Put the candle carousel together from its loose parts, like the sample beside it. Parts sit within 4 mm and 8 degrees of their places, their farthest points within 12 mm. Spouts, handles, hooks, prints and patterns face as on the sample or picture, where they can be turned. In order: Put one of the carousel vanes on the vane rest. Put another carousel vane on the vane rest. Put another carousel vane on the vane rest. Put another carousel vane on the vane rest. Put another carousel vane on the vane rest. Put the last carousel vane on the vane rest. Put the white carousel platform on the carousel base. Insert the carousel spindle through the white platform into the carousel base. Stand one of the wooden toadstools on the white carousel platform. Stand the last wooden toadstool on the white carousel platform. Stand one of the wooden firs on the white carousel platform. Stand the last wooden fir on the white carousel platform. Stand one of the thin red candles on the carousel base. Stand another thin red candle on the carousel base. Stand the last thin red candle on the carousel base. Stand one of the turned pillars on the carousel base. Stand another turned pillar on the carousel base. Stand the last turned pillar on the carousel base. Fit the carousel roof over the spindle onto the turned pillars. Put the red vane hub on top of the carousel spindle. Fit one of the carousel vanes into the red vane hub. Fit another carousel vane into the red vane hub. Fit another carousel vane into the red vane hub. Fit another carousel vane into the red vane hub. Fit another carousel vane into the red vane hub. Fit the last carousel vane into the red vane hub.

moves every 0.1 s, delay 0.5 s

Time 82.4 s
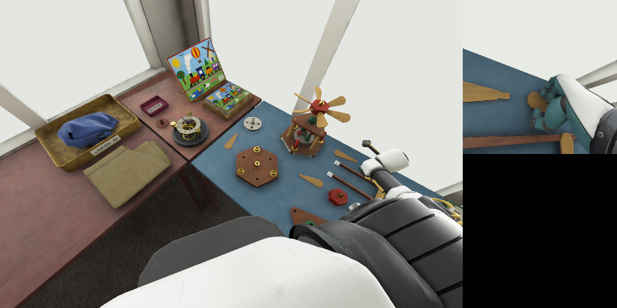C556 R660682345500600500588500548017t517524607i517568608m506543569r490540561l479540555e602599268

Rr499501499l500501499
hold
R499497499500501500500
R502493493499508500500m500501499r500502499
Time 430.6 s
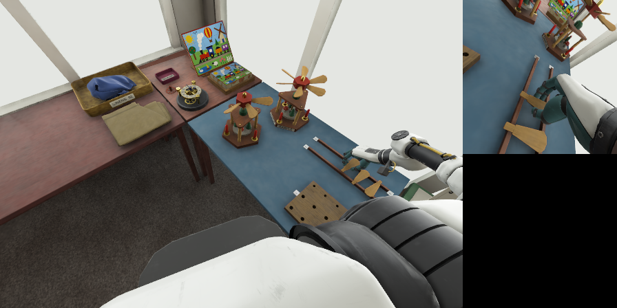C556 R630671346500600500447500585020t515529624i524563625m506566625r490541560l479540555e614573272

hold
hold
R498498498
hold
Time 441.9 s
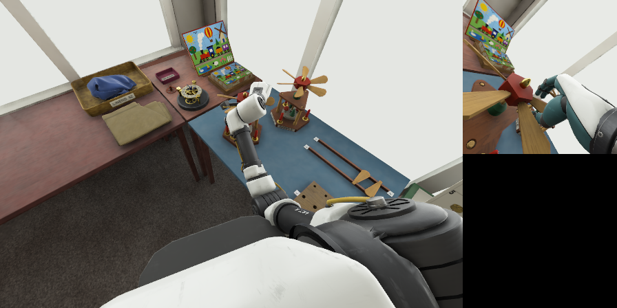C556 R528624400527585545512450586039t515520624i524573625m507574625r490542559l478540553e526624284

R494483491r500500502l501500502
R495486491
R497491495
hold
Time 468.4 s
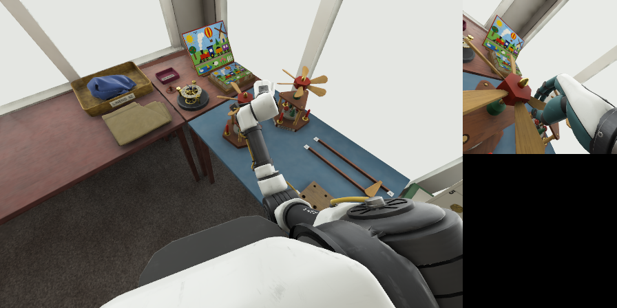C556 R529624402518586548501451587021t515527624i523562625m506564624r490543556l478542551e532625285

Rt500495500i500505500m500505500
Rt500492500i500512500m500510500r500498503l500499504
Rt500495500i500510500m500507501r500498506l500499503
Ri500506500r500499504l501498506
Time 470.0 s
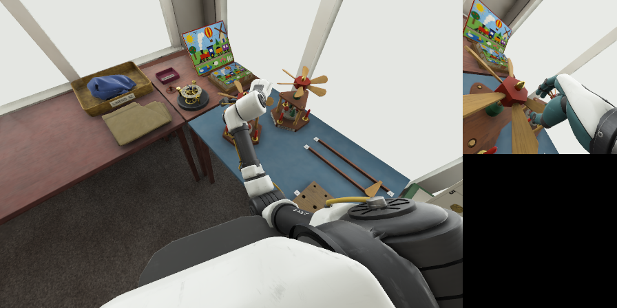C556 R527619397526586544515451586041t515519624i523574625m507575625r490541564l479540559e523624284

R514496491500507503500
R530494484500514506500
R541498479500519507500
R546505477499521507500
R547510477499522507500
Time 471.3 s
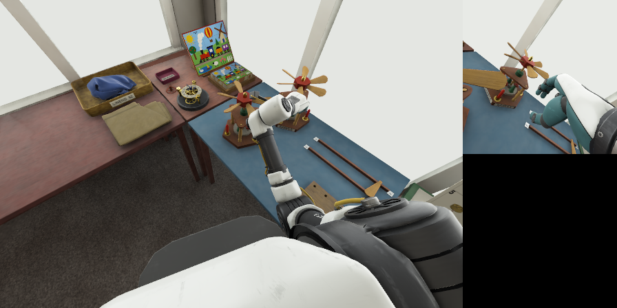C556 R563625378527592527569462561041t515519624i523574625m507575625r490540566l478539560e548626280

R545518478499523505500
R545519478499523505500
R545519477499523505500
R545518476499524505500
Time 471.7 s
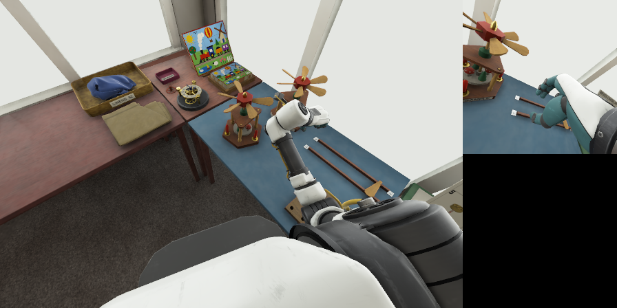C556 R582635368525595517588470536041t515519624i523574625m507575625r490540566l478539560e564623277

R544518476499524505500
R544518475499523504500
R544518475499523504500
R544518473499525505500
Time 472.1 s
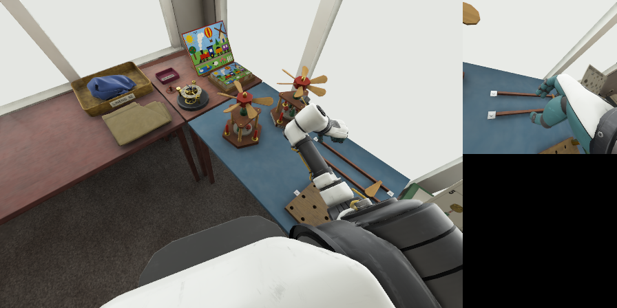C556 R602644359522597507597478505041t515519624i523574625m507575625r490540566l478539560e579617275

R543517472500525505500
R542517471501524505500
R541517470501524505500
R538517470502524505500
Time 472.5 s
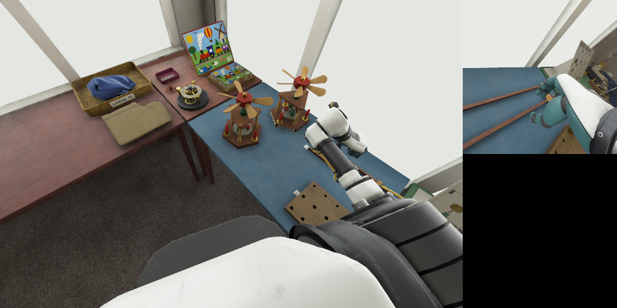C556 R619651349517599500595484475041t515519624i523574625m507575625r490540566l478539560e589610274

R533516471503521504500
R525514476503516503500
R516511482502511502500
R509507488502507501500
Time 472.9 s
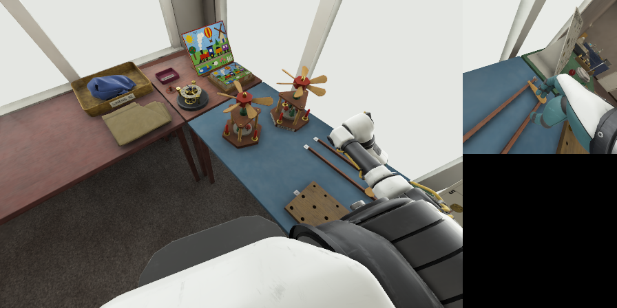C556 R637660337508600496581491442041t515519624i523574625m507575625r490540566l478539560e599601274

R505504492501505501500
hold
hold
hold
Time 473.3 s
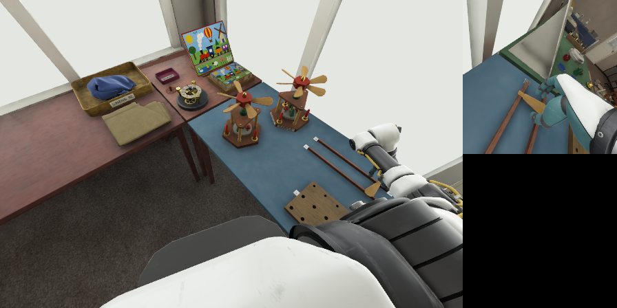C556 R650668326501600499562498421041t515519624i523574625m507575625r490540566l478539560e602595274

hold
hold
hold
R498498500
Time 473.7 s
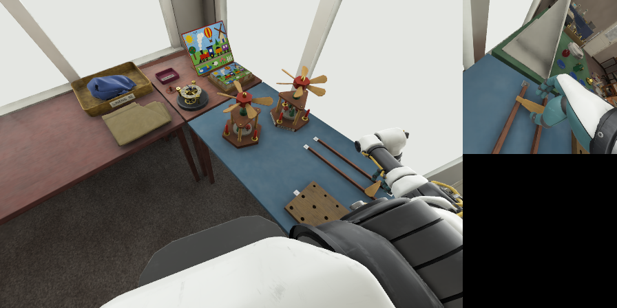C556 R652670323500600500557500418041t515519624i523574625m507575625r490540566l478539560e602595275

hold
hold
hold
hold
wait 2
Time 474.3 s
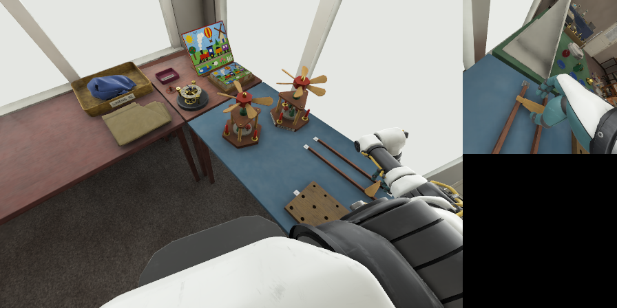C556 R652670324500600500557500418041t515519624i523574625m507575625r490540566l478539560e602596275

R497506497501499499500
R496515495
R497516496
R498512499
R498505500
R498500499
hold
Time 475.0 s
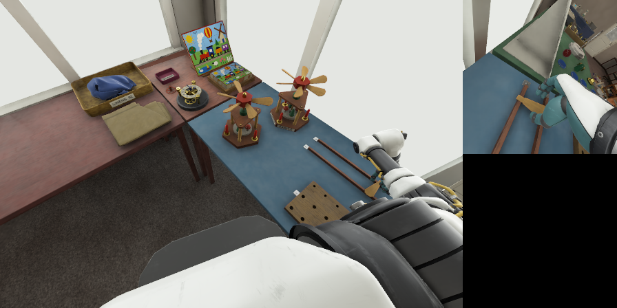C556 R652672323500600500558500418041t515519624i523574625m507575625r490540566l478539560e602596275

Rt500505500i500496500m500495500
hold
Rt500505500i500496500m500494500
Rt500504500i500496500m500494500
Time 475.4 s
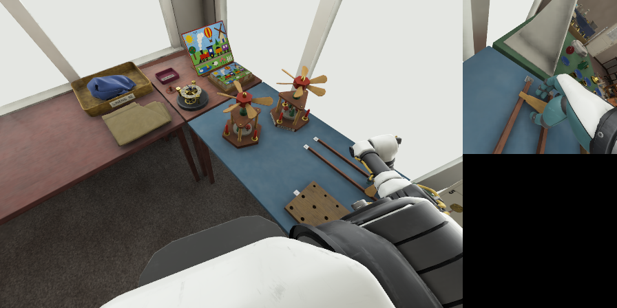C556 R652677323500600500558500418041t515519624i523574625m507575625r490540566l478539560e598601276

Rt500504500i500496500m500494500
Rt500504500i500496500m500494500
Rt500499500i500496500m500499500
Rt500499500i500496500
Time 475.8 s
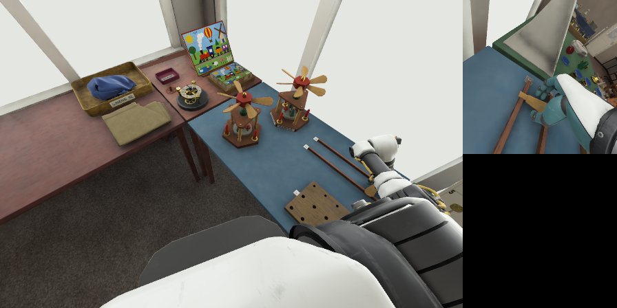C556 R651677323500600500558500418033t515523624i523571625m507570626r490540566l478539560e598601276

Ri500496500
Ri500495500
Ri500495500
Rt500505499i500499500m500497499
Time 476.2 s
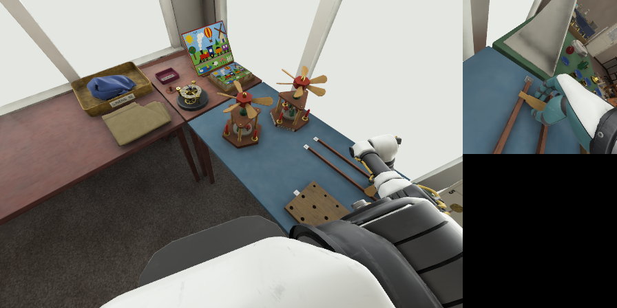C556 R652677323501600500558500418025t515525625i523565625m507565626r490540566l478539560e598601276

Rt501511498i500498499m500495498r500500498l501501498
Rt501516496i499496498m499493497r500500497
R499497499i499495498r500500497l501500497
R499492499i499493498m499493498r500500497l501500497
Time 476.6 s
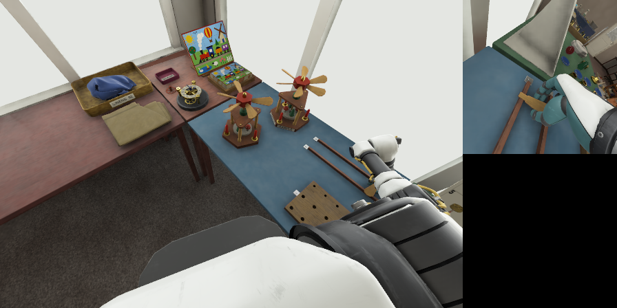C556 R652677323501600500558500418025t515524625i524562626m507565626r490540566l478539560e598601276

R499485499r500500497
R499479500t501514497r500500497l500500498
R498478500m500492497r500500497l500500498
R498484499l500500498
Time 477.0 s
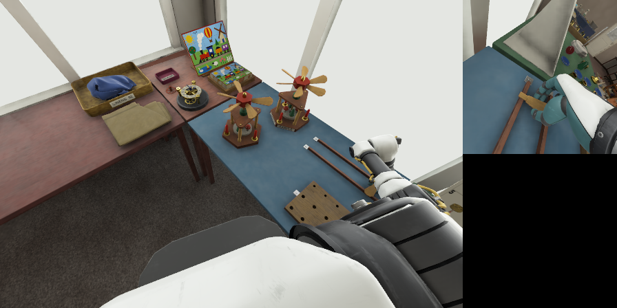C556 R652677323500600500558500418021t515527624i524562625m506564625r490540564l479540558e598601276

Rt501515496i499492498r500501497l500501498
Rt501516496m500492497l500501498
hold
R497496501500499500500i498492497m500491497r499501499l500501499
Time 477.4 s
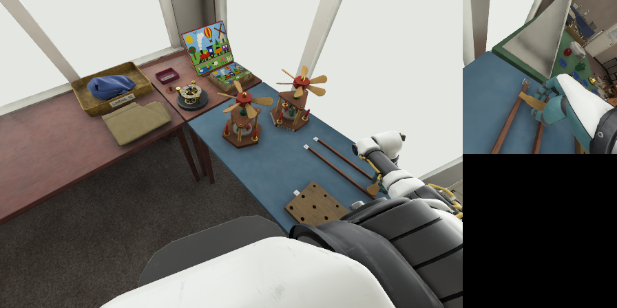C556 R652671323501600501558500418021t515527624i524561625m506564626r490540560l479539555e603595273

R490486509499492500500t501517495l500501499
R482476518498483500500m499491496r500501499
R473471525499476500500t502518495r500502499
R467470529499472501500
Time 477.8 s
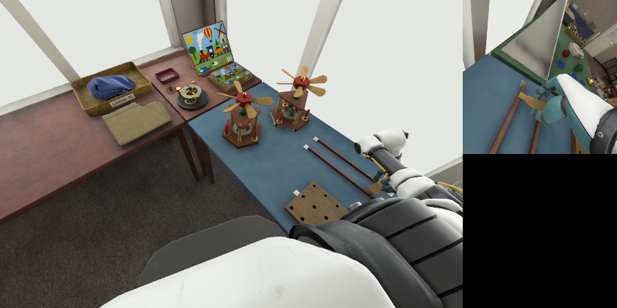C556 R652669323501600500558500418021t515527624i524561626m507564626r490541557l479540552e604594272

R464470530499470501500
R463473530500470501500
R462475531501470501500
R461476531502471500500
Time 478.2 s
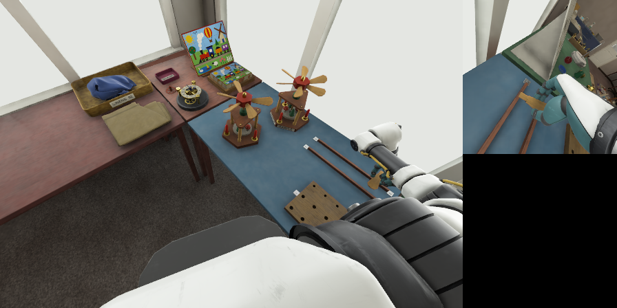C556 R647663328501600499571499429021t515526624i523561625m506563626r490542556l478541551e606591271

R460476530502471500500
R459477530502470500500
R460477529503470500500
R459477528503470500500
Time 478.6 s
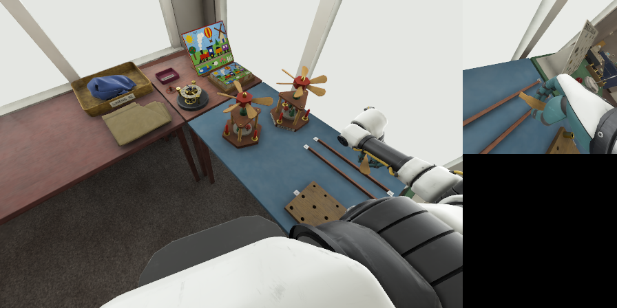C556 R632652341500600499594499467021t515526624i523561625m506563625r490543556l478542551e611583271

R458477528504470500500
R459477527504470500500
R458477527504470499500
R458478527505470499500
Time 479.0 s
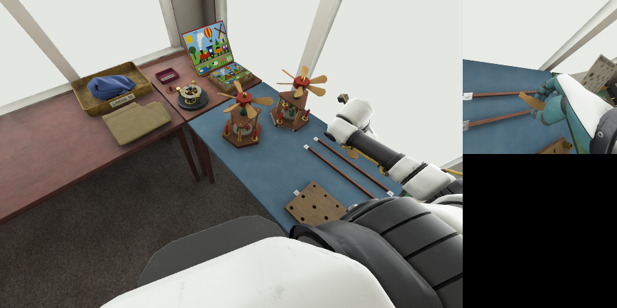C556 R613641356501600502599499516021t515526624i523561625m506563625r490543556l478542551e609586272

R457479527506470499500
R457479527506471499500t500518495m500492497
R457479527506471498500
R457480527507471498500
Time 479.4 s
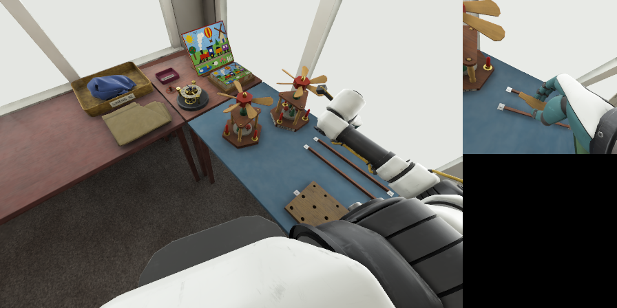C556 R598632367499600507585497552021t515526624i523561625m506563625r490543556l478542551e606590273

R457481527507471497500
R457482527507471497500
R457483527508471497500
R457485528509470497500
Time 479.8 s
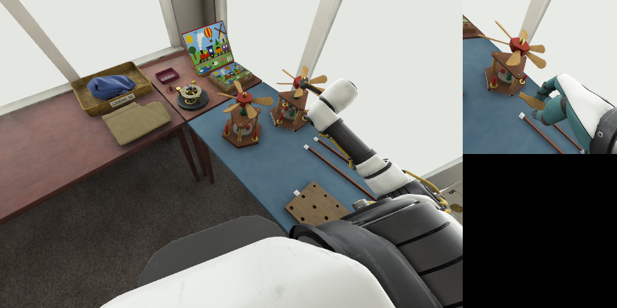C556 R580623379497599514555490583021t515527624i523561625m506563625r490543556l478542551e598599278

R458489529510470497500
R459493531511470497500
R462498532511471497500
R466504532512471497500
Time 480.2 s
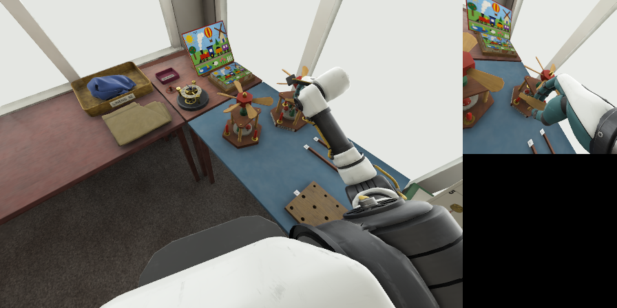C556 R562615391493597522514479597021t514527624i523561625m507564625r490543556l478542551e586607286

R472512531513472498500
R478518529513475498500
R485519520511481498500
R489517510508487499500
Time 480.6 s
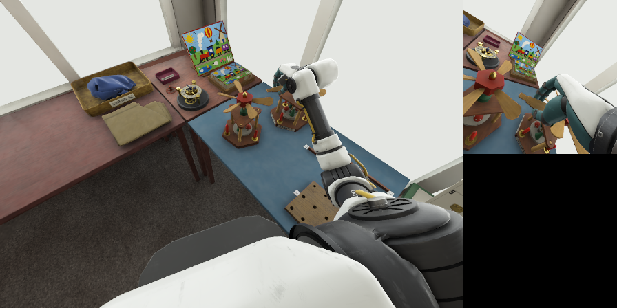C556 R544612405486594531471466589021t514527624i523561625m507564625r490543556l478542551e572609296

R493513504505491500500t503518495i499492497
R495509501503494500500
hold
R499500498
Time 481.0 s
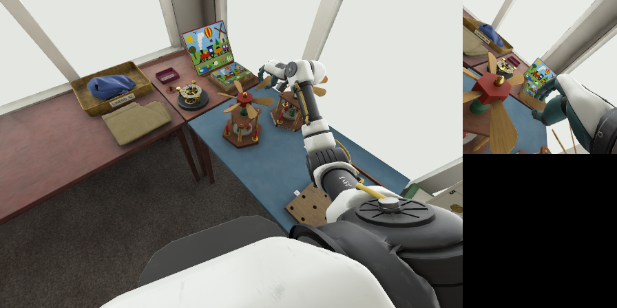C556 R533617419476588540439454564021t514527624i523561625m507564625r490543556l478542551e563605306

hold
hold
hold
hold
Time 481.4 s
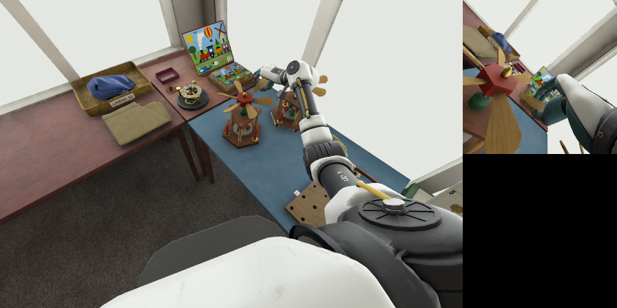C556 R530623421472586543431450553021t515527624i523561625m507563625r490543556l478542551e560602310

hold
R501499498
hold
hold
R499498498
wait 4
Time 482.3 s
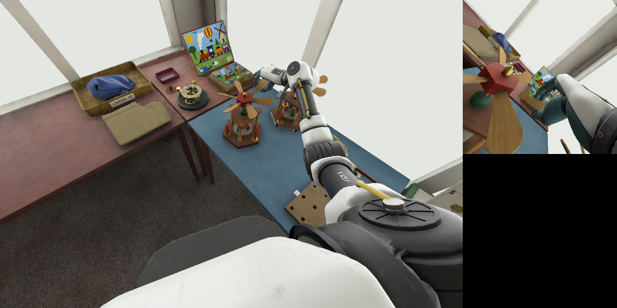C556 R530623421472586543431450553021t515527624i523561625m507563625r490543556l478542551e560602310

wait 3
R499497498
hold
hold
R499498499
hold
R498498498501500499500
R494497493503500498500
R491496488505500497500
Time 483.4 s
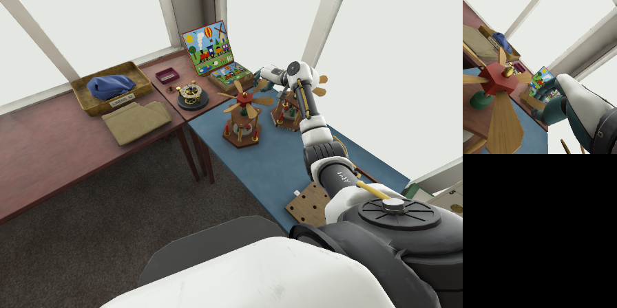C556 R530623421472586543431450553021t515527624i523561625m507563625r490543556l478542551e560602310

R491497489
R494498492
R496498495
R496498496t501518495m499491496
R497497496
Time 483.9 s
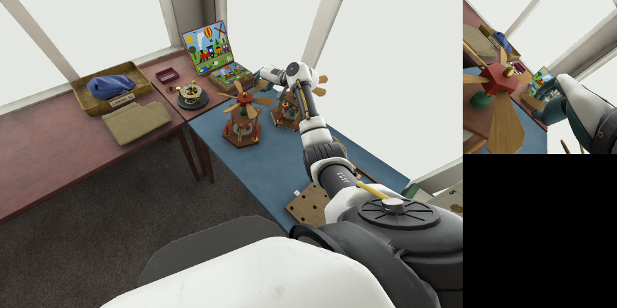C556 R529623420473585544431450553021t515527624i523561625m507563625r490543556l478542551e560604309

R498496496
R498498497
R498500497
R497500497
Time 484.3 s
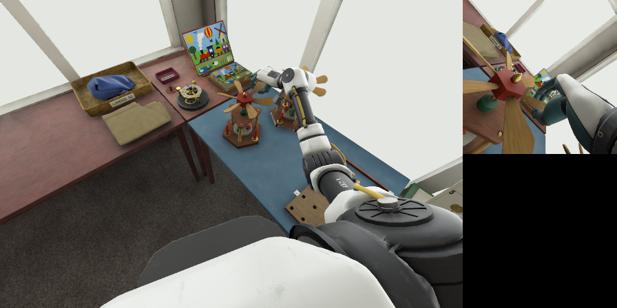C556 R527622417474584547430450551021t515527624i523561625m507563625r490543556l478542551e560607306

R497497497
R497497496
R497498496
R497499496
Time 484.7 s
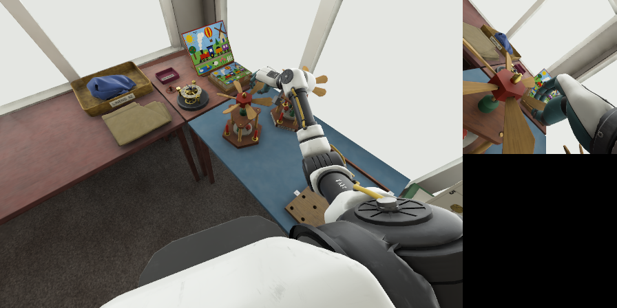C556 R526622417474584547430450551021t515527624i523561625m506563625r490543556l478542551e560608305

R497498496
R497498497
hold
hold
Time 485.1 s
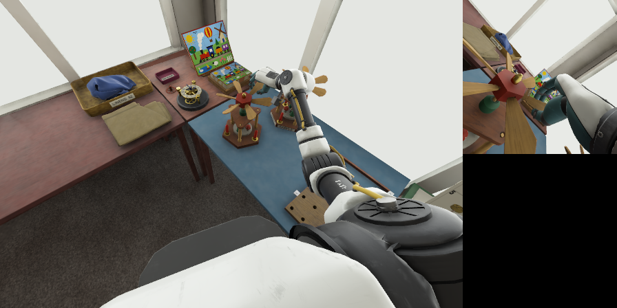C556 R525622416474584547430450551021t514527624i523561625m506563625r490543556l478542551e560608304

hold
hold
R498498496501501499500
R497498495
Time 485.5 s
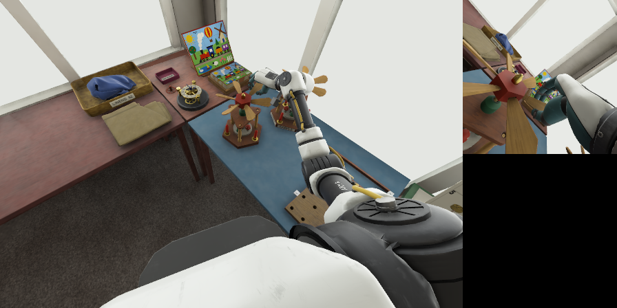C556 R524622415474584547430450551021t514527624i523561625m506563625r490543556l478542551e560609304

R497498496
hold
hold
hold
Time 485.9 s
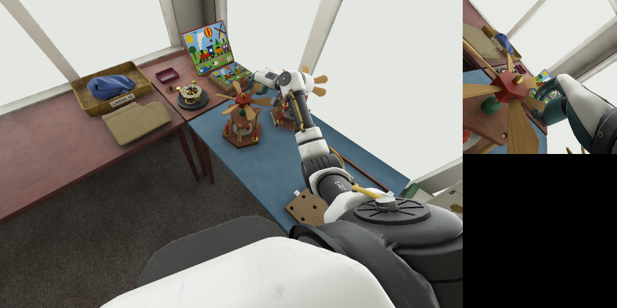C556 R524622415474584547430450551021t514527624i523561625m506563625r490543556l478542551e560609303

hold
R499498498
R497498496
R496498495
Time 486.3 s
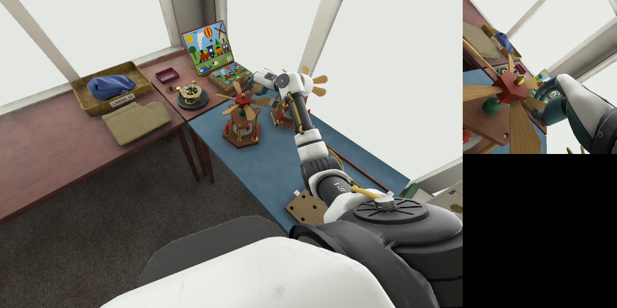C556 R524622414475584548430450551021t514527624i523561625m506563625r490543556l478542551e560610303

R495499494
R495499494
R497499495
hold
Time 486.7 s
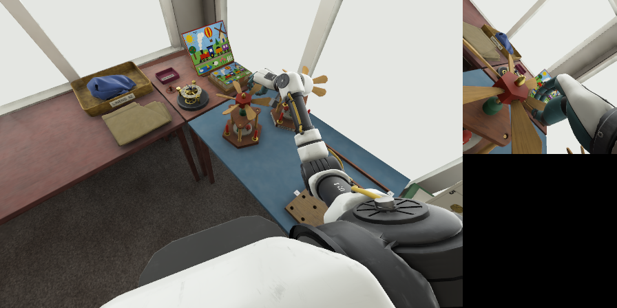C556 R523622414475584548430450551021t514527624i523561625m506563625r490543556l478542551e560610303

hold
R499498499
hold
hold
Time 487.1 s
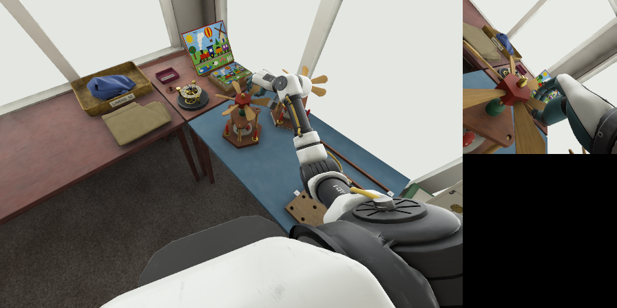C556 R522622412475584548430450551021t514527624i523561625m506563625r490543556l478542551e559611301

hold
R499498496500503500500
R500498494500507501500
R500498493500509501500
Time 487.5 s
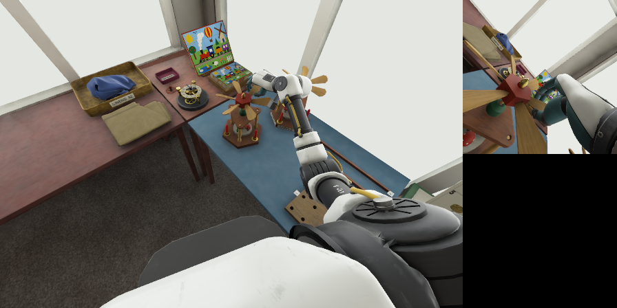C556 R522623412475584548430450551021t514527624i523561625m506563625r490543556l478542551e559611301

R500498493500510500500
R500498494500509500500t504518495
R500499495499507500500
R502500499499503501500
R504500502498501502500
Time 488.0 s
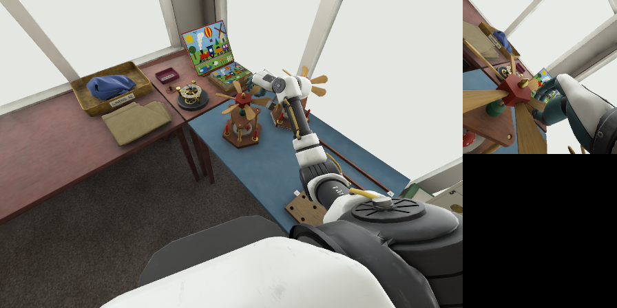C556 R523622412478584550434450556021t514527624i523561625m506563625r490543556l478542551e558614298

R506500503497501503500
R505500504497500503500
R502499505499494501500
R499499504500489500500
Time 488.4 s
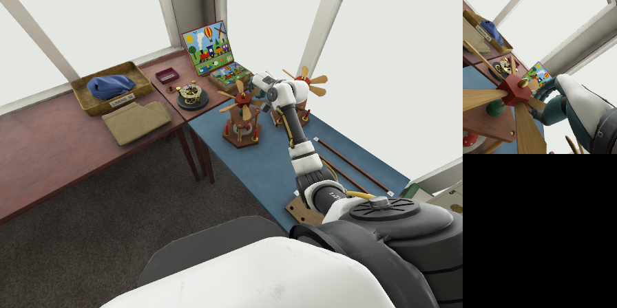C556 R524622411484584551440450563021t514527624i523561625m506563625r490543556l478542551e557616296

R497498504500489500500
R497497503500490500500
R497497501
R498497499500498501500t500518495m500492497
